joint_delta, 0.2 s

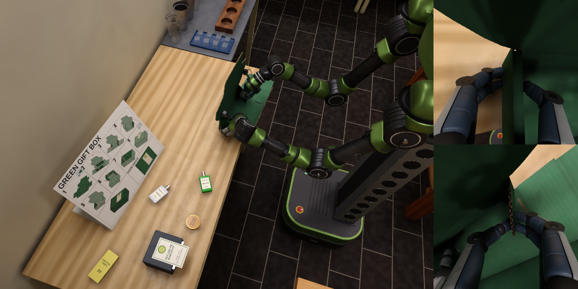R joints -12 16 104 22 -72 136, 638 -68 910, 32 -1 -95, -57 -80 -18, 0, tips 0 6 141, 12 21 145, -12 21 145. L joints 2 19 94 51 -89 77, 673 124 893, 52 -19 -83, -18 -98 11, 13, tips 0 20 143, 12 -10 144, -12 -10 144. Torso joints 577. Base. Camera 492 935 2089, 14 -51 -85, -95 -30 3

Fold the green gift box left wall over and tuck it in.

R501496497503507498500t500514491i500488496m500485496 L519508482548483481487t500483493i500514494m500514494 B500500500
